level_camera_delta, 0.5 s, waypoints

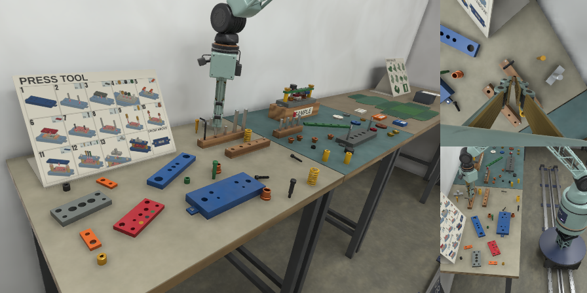R 27 349 975, 0 100 1, 6 -1 100, 9. Base. Camera 1292, 4 42 91, 99 -10 0

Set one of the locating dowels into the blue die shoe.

R499466323500470499491 B500500500
